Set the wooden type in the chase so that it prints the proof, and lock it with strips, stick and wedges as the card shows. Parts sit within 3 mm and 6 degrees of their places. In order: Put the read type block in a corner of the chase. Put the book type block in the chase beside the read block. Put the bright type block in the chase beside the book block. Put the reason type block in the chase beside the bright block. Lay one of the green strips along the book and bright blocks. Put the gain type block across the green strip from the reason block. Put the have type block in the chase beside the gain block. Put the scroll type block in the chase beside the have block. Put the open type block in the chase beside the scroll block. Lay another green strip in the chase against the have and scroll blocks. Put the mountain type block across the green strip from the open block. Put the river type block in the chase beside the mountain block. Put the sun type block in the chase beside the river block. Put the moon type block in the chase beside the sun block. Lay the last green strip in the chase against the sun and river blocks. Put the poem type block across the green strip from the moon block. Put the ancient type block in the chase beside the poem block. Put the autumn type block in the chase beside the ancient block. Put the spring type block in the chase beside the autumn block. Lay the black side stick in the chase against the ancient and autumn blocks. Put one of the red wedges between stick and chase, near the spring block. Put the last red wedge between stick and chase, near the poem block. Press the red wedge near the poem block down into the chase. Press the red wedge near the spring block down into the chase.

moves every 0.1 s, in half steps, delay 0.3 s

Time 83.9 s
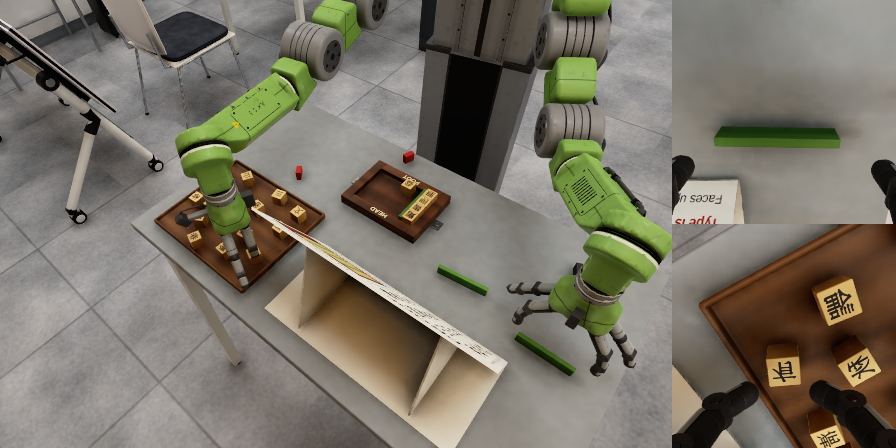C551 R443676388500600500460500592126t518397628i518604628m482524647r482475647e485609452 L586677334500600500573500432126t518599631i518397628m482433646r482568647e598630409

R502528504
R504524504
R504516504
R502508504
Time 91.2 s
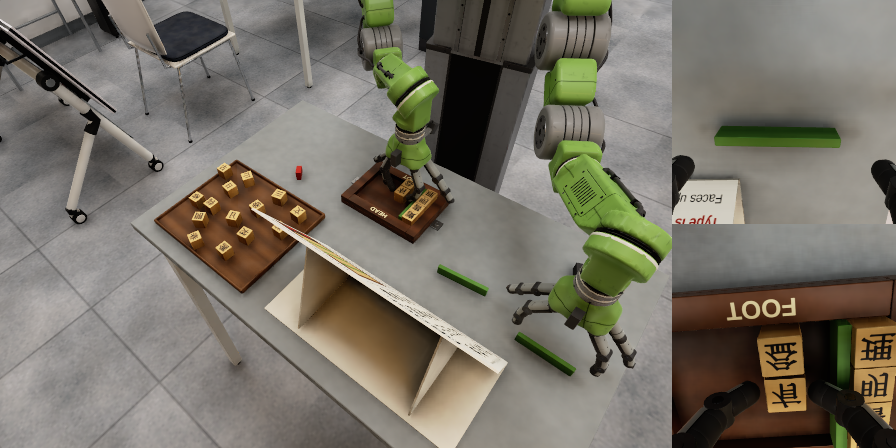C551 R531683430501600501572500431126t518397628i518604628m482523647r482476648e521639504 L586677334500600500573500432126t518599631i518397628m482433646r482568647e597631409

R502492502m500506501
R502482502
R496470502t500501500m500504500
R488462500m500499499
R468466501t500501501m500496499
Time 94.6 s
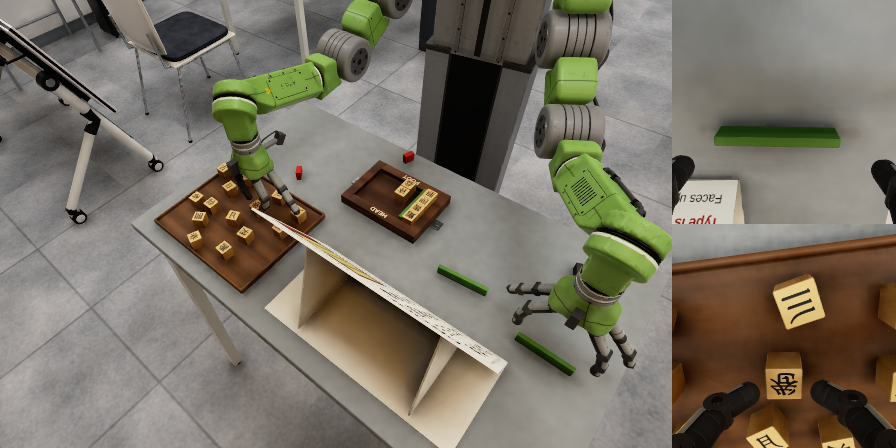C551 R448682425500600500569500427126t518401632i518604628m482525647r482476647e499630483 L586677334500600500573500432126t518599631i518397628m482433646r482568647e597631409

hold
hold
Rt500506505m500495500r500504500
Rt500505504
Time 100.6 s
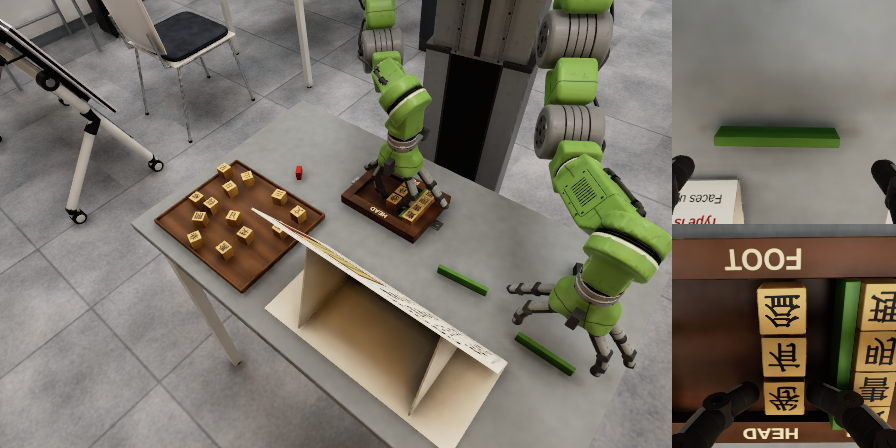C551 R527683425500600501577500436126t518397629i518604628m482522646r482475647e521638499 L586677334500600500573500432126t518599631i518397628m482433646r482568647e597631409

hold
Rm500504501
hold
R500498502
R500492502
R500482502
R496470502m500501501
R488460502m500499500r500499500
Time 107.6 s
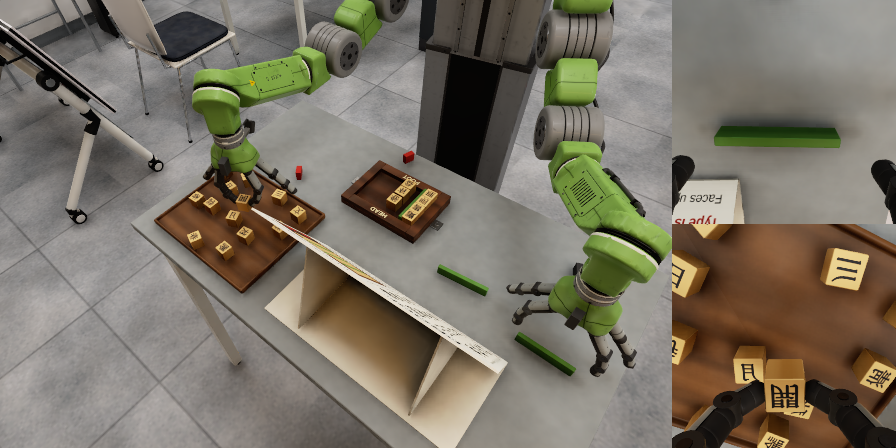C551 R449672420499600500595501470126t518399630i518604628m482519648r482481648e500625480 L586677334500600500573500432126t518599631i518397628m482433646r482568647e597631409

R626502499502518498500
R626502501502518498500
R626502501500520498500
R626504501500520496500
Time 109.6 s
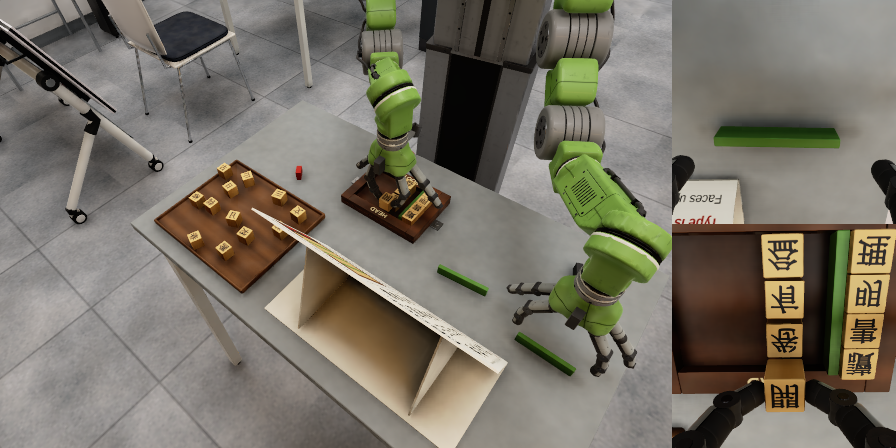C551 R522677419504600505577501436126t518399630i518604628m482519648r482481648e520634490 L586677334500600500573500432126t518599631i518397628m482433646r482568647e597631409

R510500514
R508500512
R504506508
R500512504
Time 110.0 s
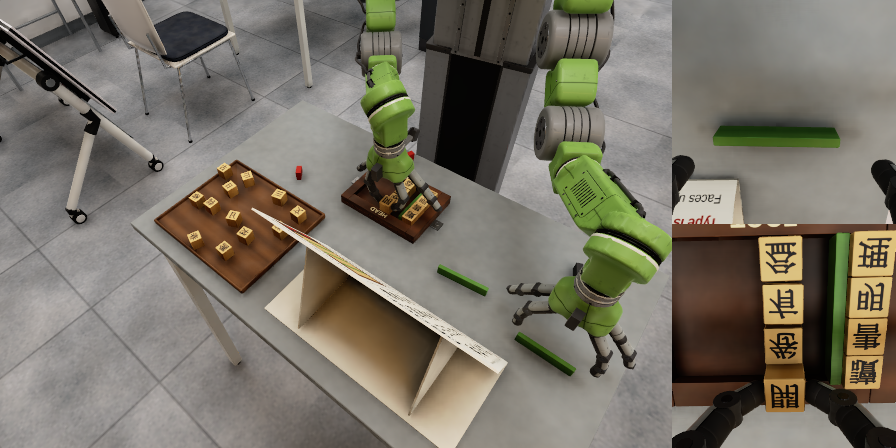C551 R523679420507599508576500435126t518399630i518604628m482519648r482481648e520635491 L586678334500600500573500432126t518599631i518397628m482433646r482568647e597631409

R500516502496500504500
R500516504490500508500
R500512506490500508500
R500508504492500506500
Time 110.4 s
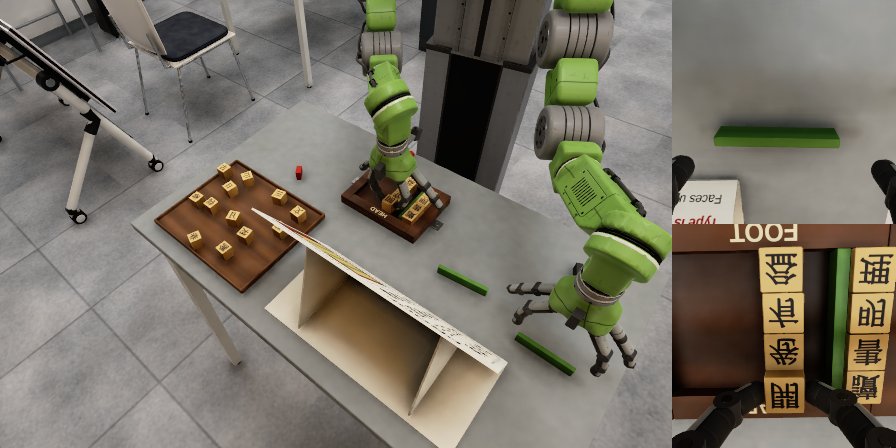C551 R523680421506600508576500435126t518399630i518604628m482519648r482481648e521636492 L586678334500600500573500432126t518599631i518397628m482433646r482568647e597631409

hold
R500500502
hold
hold
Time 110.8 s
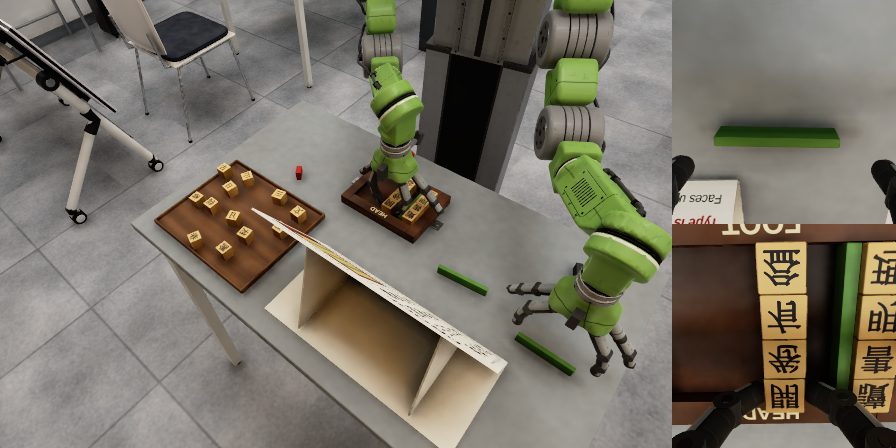C551 R523683421501600501576500435126t518399630i518604628m482519648r482481648e521639495 L586677334500600500573500432126t518599631i518397628m482433646r482568647e597631409

Rt500506505m500504500r500495500
Rt500504504m500505500r500496500
Rt500499499r500497499
Rm500504500r500496500
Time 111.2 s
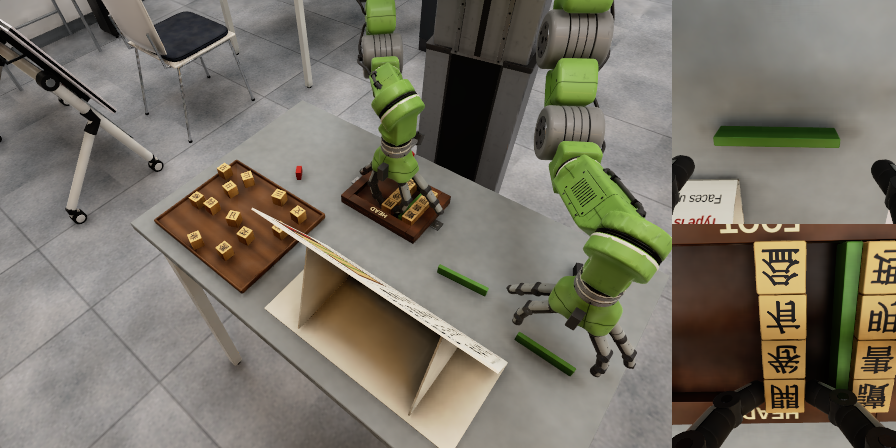C551 R523683421501600501576500435126t518399630i518604628m482519648r482481648e521639495 L586678334500600500573500432126t518599631i518397628m482433646r482568647e597631409

Rt500494495m500505500r500498500
Rt500498498
Rm500505501
Rt500499499
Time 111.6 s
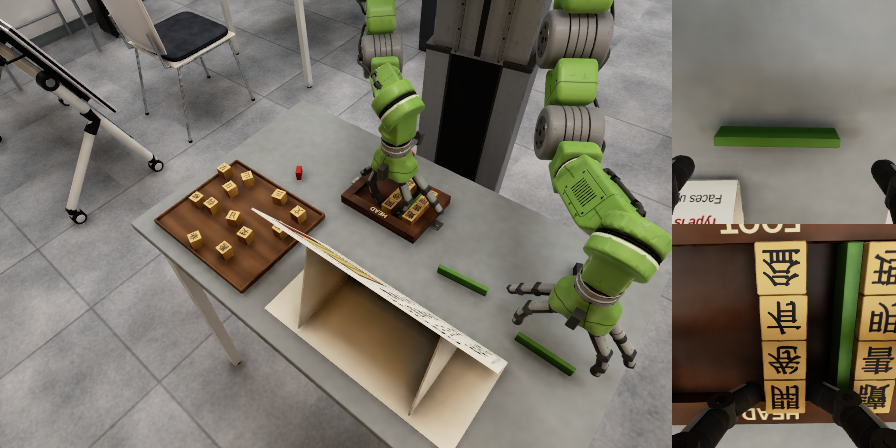C551 R523683421501600501576500435126t518400631i518604628m482522647r482477647e521639495 L586677334500600500573500432126t518599631i518397628m482433646r482568647e597631409

Rt500499499m500502501
Rt500500501m500501501
Rt500500501m500500501
Rt500500499m500499501
Rt500499498 L500500504
R500492502t500499499m500500501 L496508506
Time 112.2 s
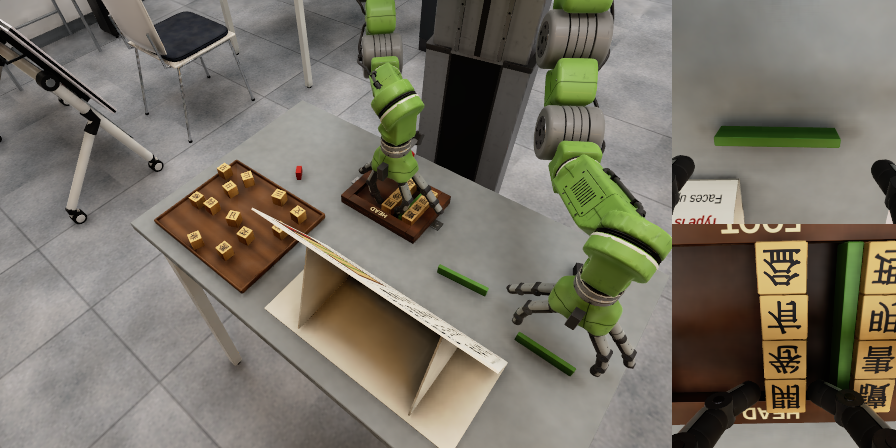C551 R523683421501600501576500435126t518397629i518604628m482523647r482476648e521639495 L586677334500600500573500432126t518599631i518397628m482433646r482568647e597631409

R498484502t500502501m500501500 L492518508500498500500
R496470504t500503502m500502499 L494528508
R488462506500502500500t500501501m500502499r500500499 L498536504
R466466511500508500500t500502501m500502499 L500532502
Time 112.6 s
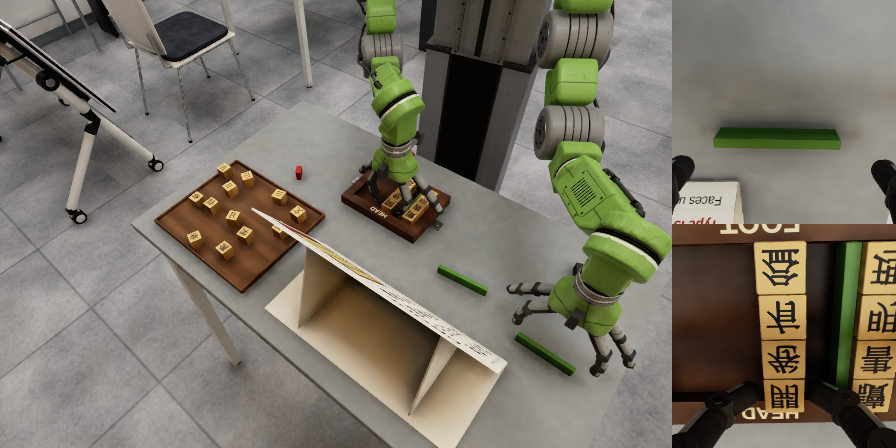C551 R524682421501600501576500435126t518397628i518604628m482522648r482476648e521638495 L585679335500600500573500432126t518599631i518397628m482433646r482568647e597632410

R442476515500512500500t500502502e492478510 L500520502e500506500
R414488520500516500500t500501501e490484510 L500508504
R392496524500520502500t500502502r500499500e488492508
R383500528500522502500t500501501e486498502
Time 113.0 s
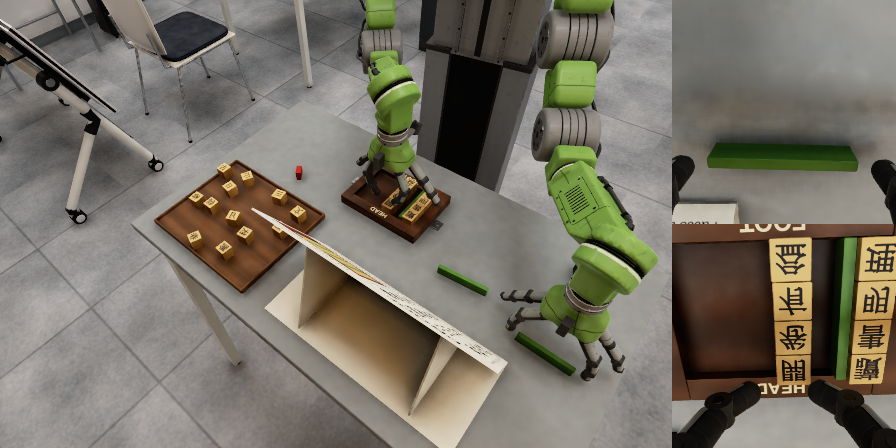C551 R519675422501600501574500432126t518399630i518604628m482524647r482476647e520634496 L585686335500600501574500433126t518599631i518397628m482433646r482568647e597634410

R381500528500522502500t500501501e484496498
R379500530500520502500e482494494 Le500500500
R379498534500520504500
R381498538500520504500t500499500
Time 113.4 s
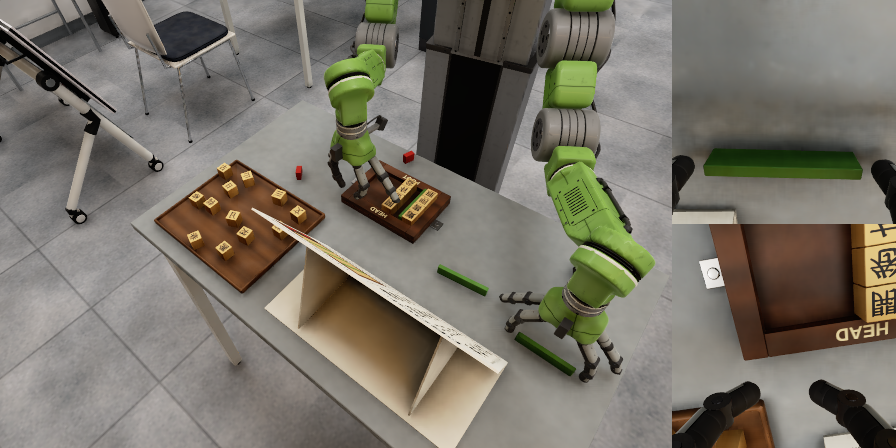C551 R499674426502600501565500424126t518401632i518604628m482524647r482476647e518633497 L585687335500600500574500432126t518599631i518397628m482433646r482568647e597634411

R383498542500520504500 L500498502
R385500546500518502500t500498499
R387502552500518502500t500496496
R399506552500516504500
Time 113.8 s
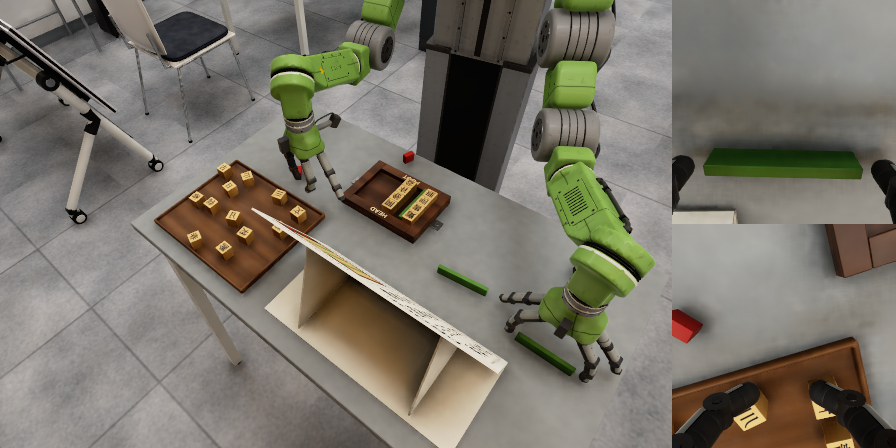C551 R470674434501600500551499414126t518400632i518604628m482524647r482476647e511632495 L585687335500600500574500433126t518599631i518397628m482433646r482568647e597634411

R415506546500512504500
R441506535500508502500t500500499
R464502523500506502500t500501501
R484502512
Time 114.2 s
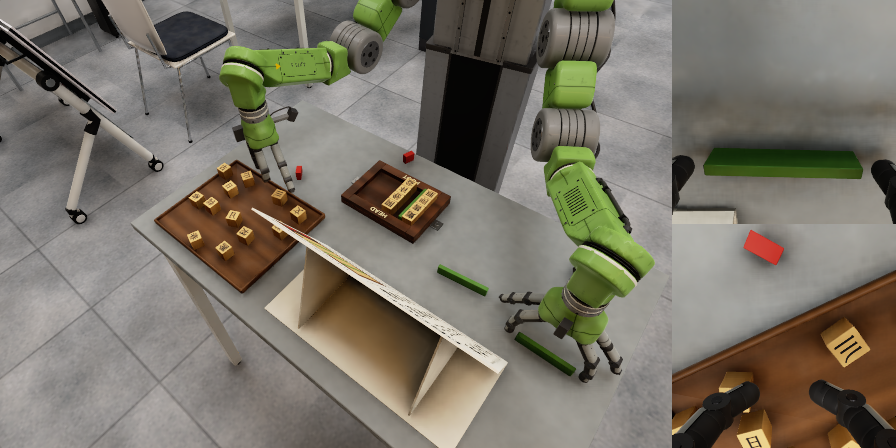C551 R450675444501600500541499409126t518397629i518604628m482524647r482476647e505632494 L585687335500600500574500432126t518599631i518397628m482433646r482568647e597634411

Rt500502502
Rt500501500
Rt500500499
Rt500499500 Lm500504500r500498500
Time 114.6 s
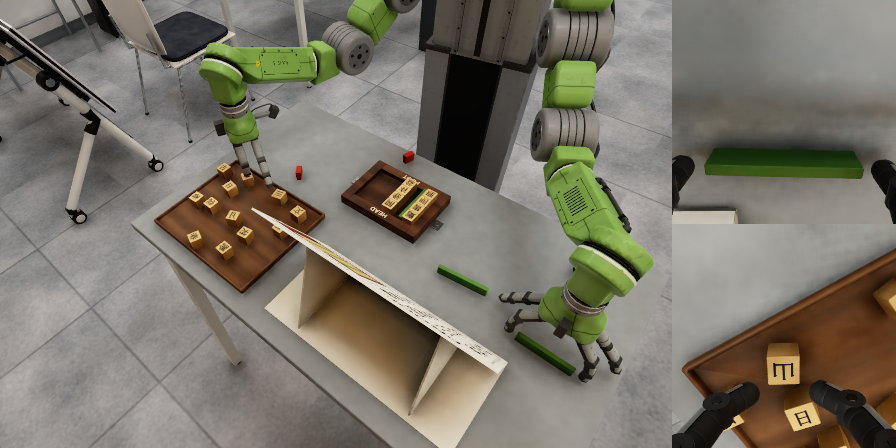C551 R441676449500600500537499407126t518397629i518604628m482524647r482476647e501632493 L585687335500600500574500432126t518599631i518397628m482433646r482568647e597634411

Rt500501502 Lm500505501r500496501
Rt500502502
Rt500499499 Lm500505501r500496501
Lr500497500
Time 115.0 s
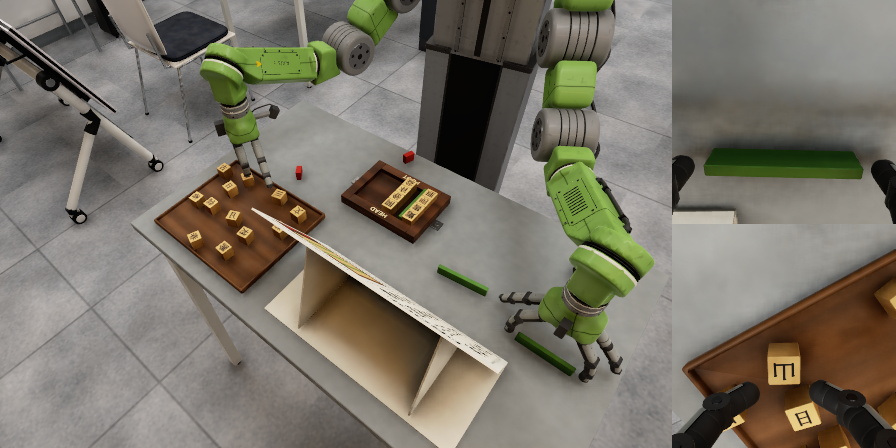C551 R441676449500600500537500407126t518398629i518604628m482524647r482476647e501632493 L585687335500600500574500432126t518599631i518397628m482433646r482567647e597634411

Rt500498498 Lm500503500
Lm500502500r500498500
Lm500502500r500498500
Lm500502500r500498500
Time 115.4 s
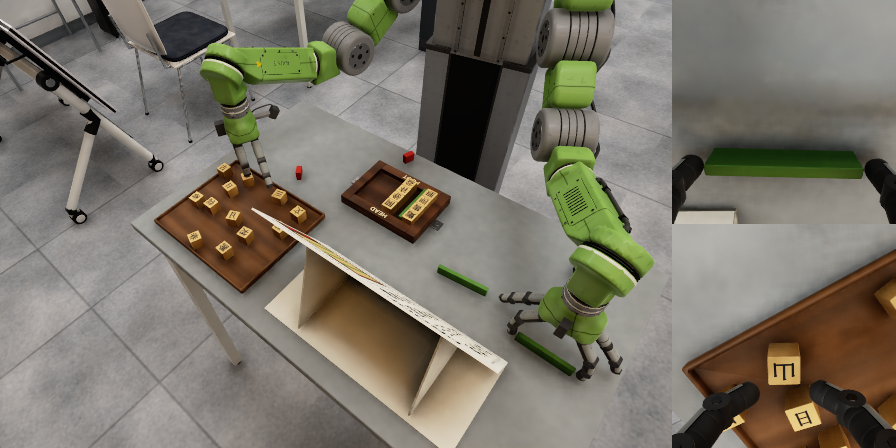C551 R441676449500600500537500407126t518397629i518604628m482524647r482476647e501632493 L585687335500600500574500432126t518599631i518397628m482440647r482562647e597634411

Lr500498500
Lm500502500r500498500
Lm500501499
Lr500499499
hold
L500488502m500503500r500498500
L500476502m500505500r500496500
L500458502m500507501r500494501
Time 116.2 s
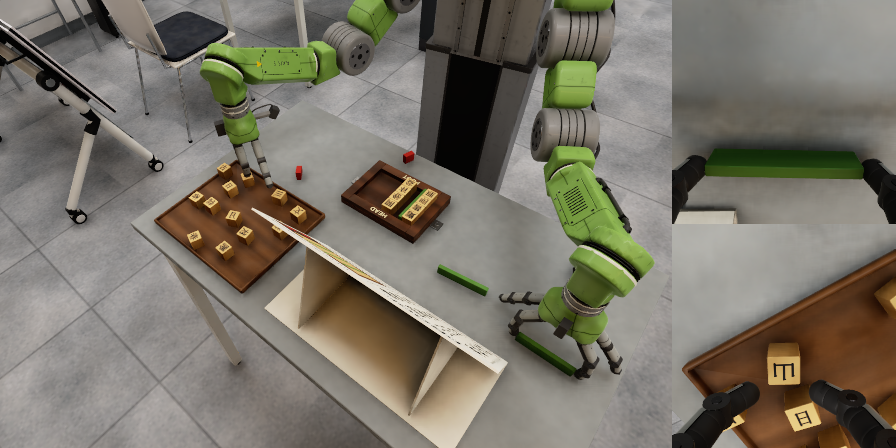C551 R441676449500600500537500407126t518397629i518604628m482524647r482476647e501632493 L585687335500600500574500432126t518599631i518397628m482441646r482560647e597634411

L500444502
L498444508500502500500
L492454518500506500500m500504500
L481470536500516500500m500506500r500493501
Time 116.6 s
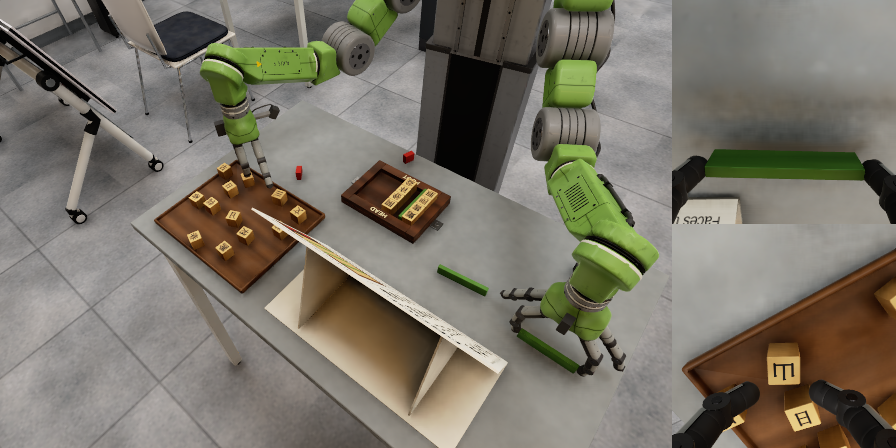C551 R441676449500600500537500407126t518397629i518604628m482524647r482476647e501632493 L585682335500600500574500433126t518599631i518397628m482443646r482560646e597633411

L469486555502526498500m500507501r500491501
L455496575502536498500m500509501
R500498502 L448498589502544500500
L444500597502546500500
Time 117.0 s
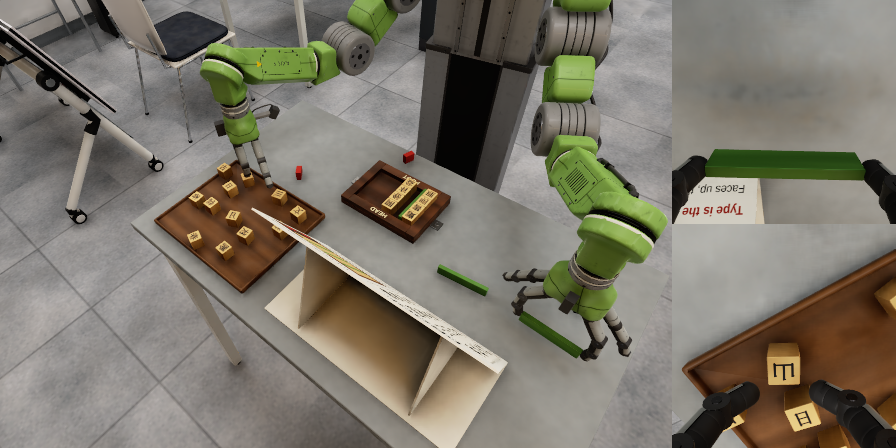C551 R441676449500600500537500407126t518397629i518604628m482524647r482476647e501632493 L582672341500600499568499427126t518599631i518397628m482443646r482560647e596632415

L442500597502546498500
L442500595502546498500
L440502595504548500500
L440502595504548500500
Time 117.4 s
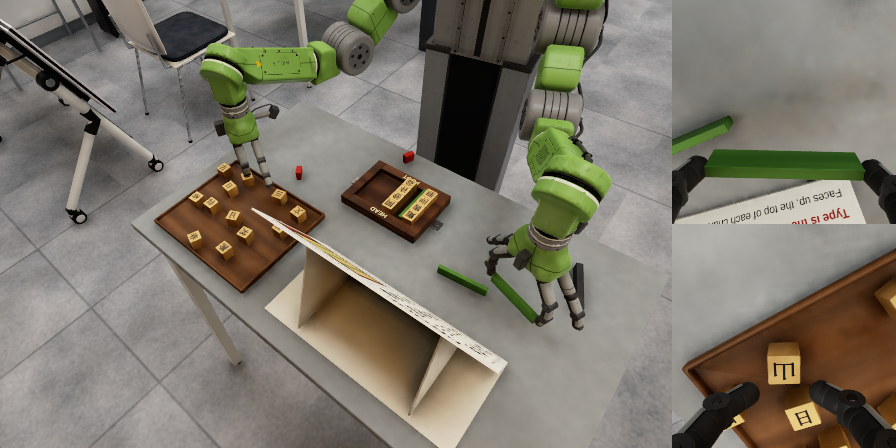C551 R441676449500600500537500407126t518397629i518604628m482524647r482476647e501632493 L571672359501600499542499409126t518599631i518397628m482443646r482559646e595635430

L440502595502546500500
L440500595502546500500
L440500595502546500500
L438500597502546500500
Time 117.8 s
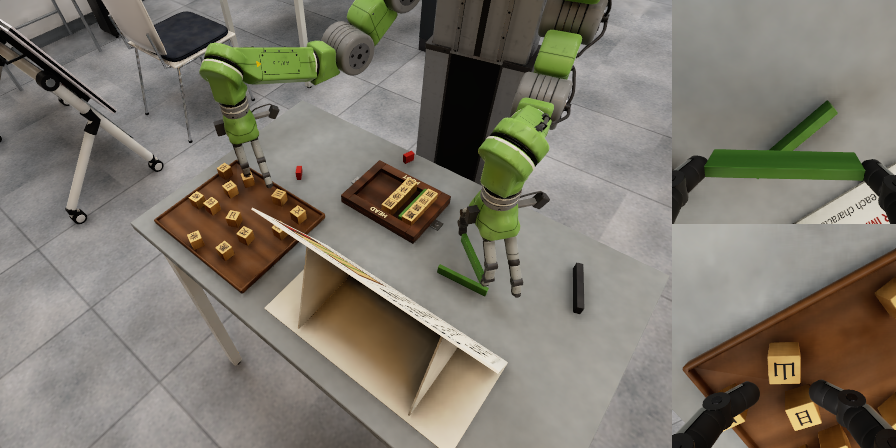C551 R441676449500600500537500407126t518397628i518604628m482524647r482476647e501632493 L558672380502600500508499400126t518599631i518397628m482443646r482559646e596635443

L438502595502548500500
L438500595502548500500
L438500595502546500500
L442504589500542500500
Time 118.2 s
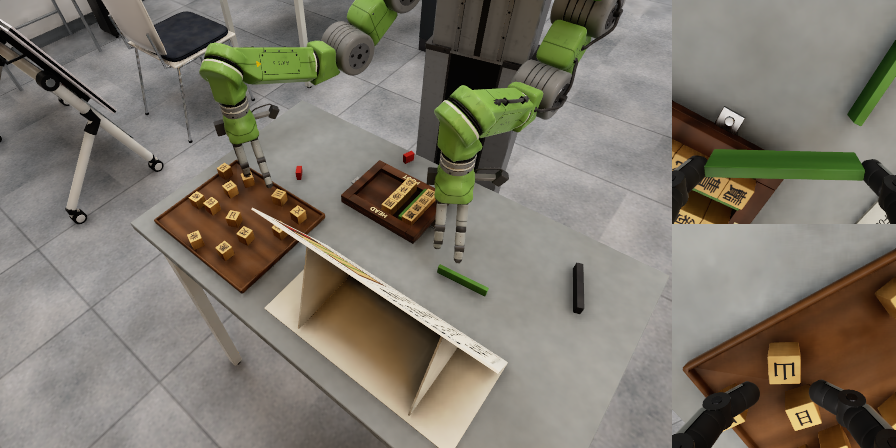C551 R441676449500600500537500407126t518397629i518604628m482524647r482476647e501632493 L546672397503600499478499402126t518599631i518397628m482443646r482559646e597635448

L448506579500538500500
L461510559502528500500
L475514539502518500500
L488512520502510502500
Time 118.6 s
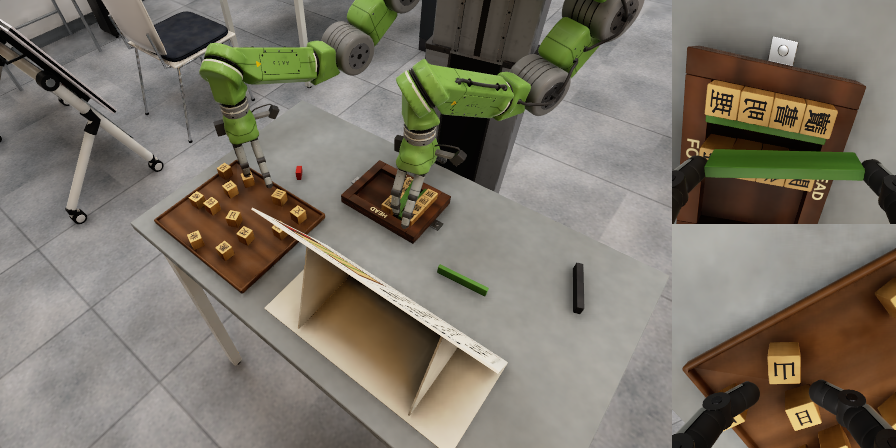C551 R441676449500600500537500407126t518397629i518604628m482524647r482476647e501632493 L532672419503600497444499417126t518599631i518397628m482443646r482559646e596635451

L498506506
L502502502
hold
hold
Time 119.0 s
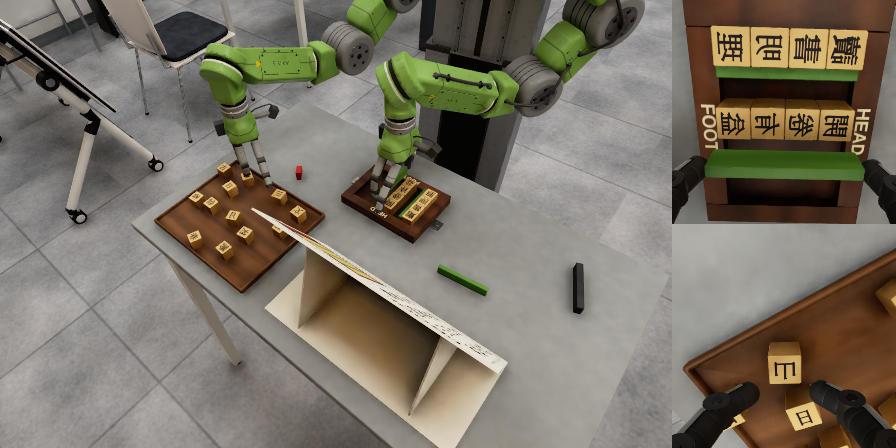C551 R441676449500600500537500407126t518397628i518604628m482524647r482476647e501632493 L527675426503600497435500424126t518599631i518397628m482443646r482559646e594636451

hold
L504500500502498502500
L508502498504498504500
L506510498506500502500
L504520498506500496500e496498496
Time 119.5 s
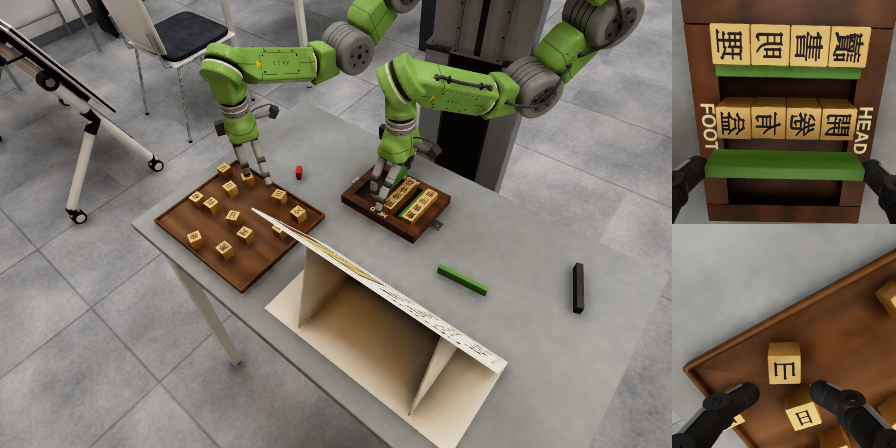C551 R441676449500600500537500407126t518397628i518604628m482524647r482476647e501632493 L527675426503600498435500424126t518599631i518397628m482443646r482559646e595636451

L500522500506500494500e492496496
L500516500506500496500e492500496
L502512500e496502498
L502506500
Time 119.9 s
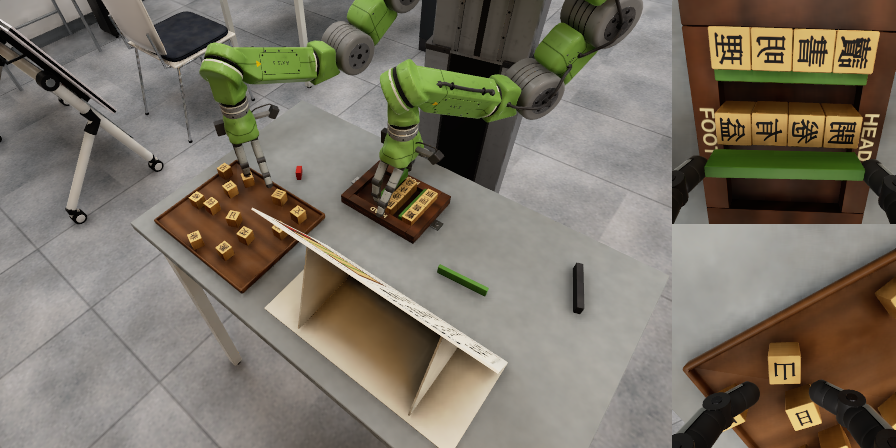C551 R441676449500600500537500407126t518397628i518604628m482524647r482476647e501631493 L527678426504600502435504424126t518599631i518397628m482443646r482559646e594636451

L500502498
L498500494
L500504496494500504500
L502506502490500508500
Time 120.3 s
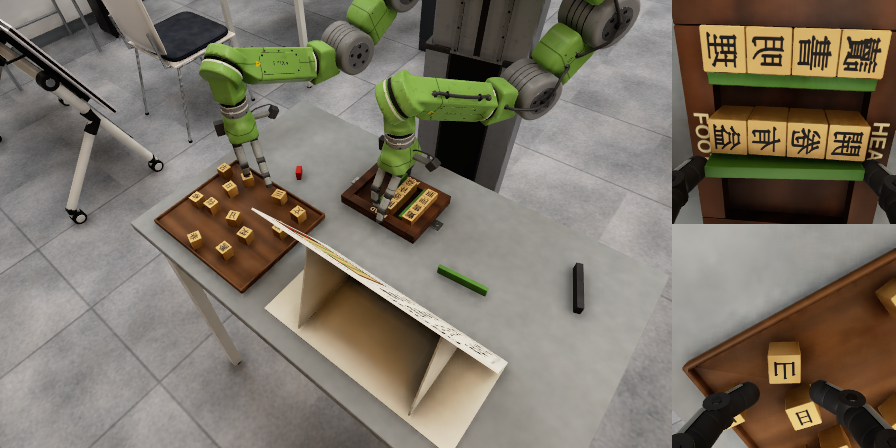C551 R441676449500600500537500407126t518397628i518604628m482524647r482476647e501631493 L527681426505600504435507424126t518599631i518397628m482443646r482559646e594636451

L504508504492500508500
L506508502
L510504498
L514502492
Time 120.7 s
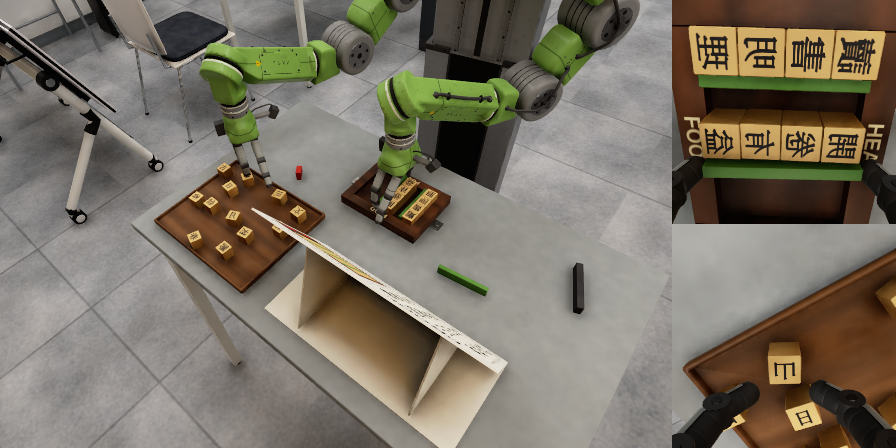C551 R441676449500600500537500407126t518397628i518604628m482524647r482476647e501631493 L527682425501600500435501424126t518599631i518397628m482442646r482558647e596639452

L518500488
L520500486
L518500488
L514500492
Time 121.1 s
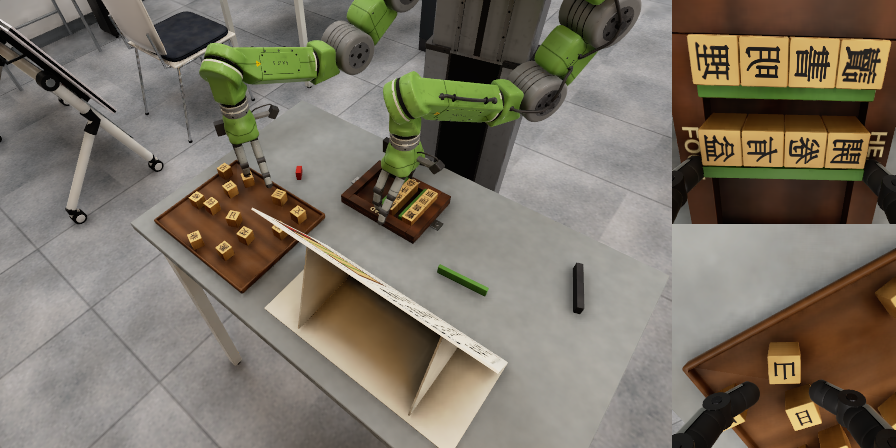C551 R441676449500600500537500407126t518397628i518604628m482524647r482476647e501631493 L528683424500600500435500424126t518599631i518397628m482442646r482558647e597639452

L508500496
hold
L502502500
hold
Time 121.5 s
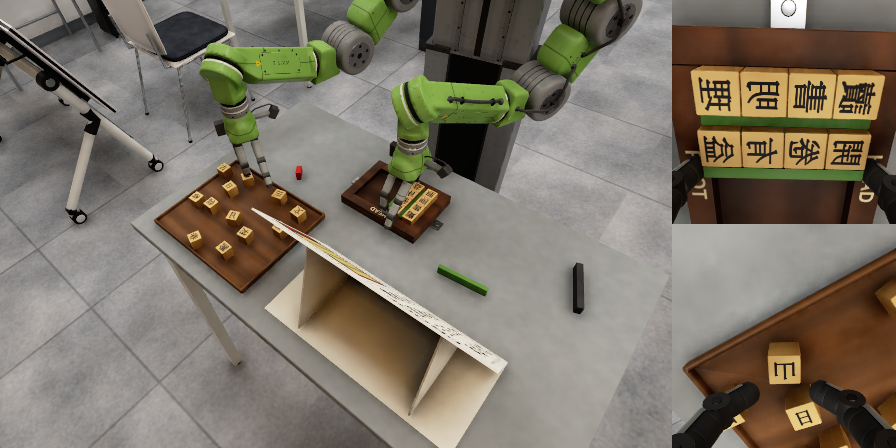C551 R441676449500600500537500407126t518397628i518604628m482524647r482476647e501631493 L531683422500600500435500424126t518599631i518397628m482442646r482558647e599639453

hold
Lm500497500r500503500
Lm500498500r500502500
hold
Lm500499501r500501501
hold
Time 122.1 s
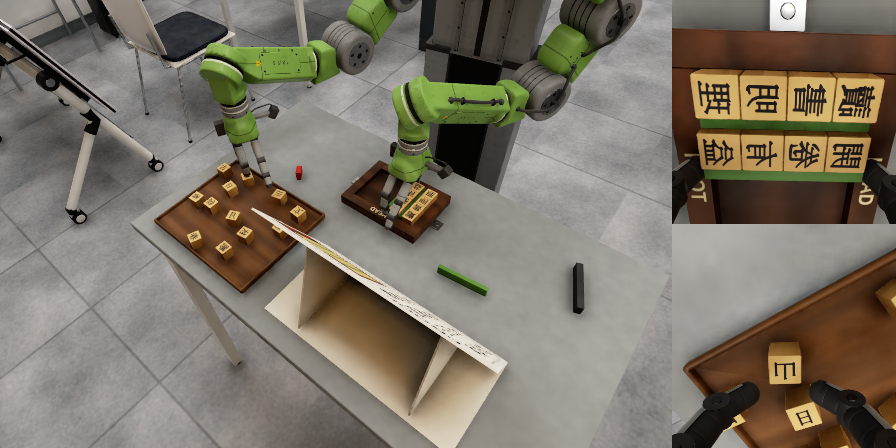C551 R441676449500600500537500407126t518397628i518604628m482524647r482476647e501631493 L531683421500600500435500424126t518599631i518397628m482441646r482559647e599639453

hold
Lm500498500r500502500
Lm500496500r500504500
Lm500495499r500505499
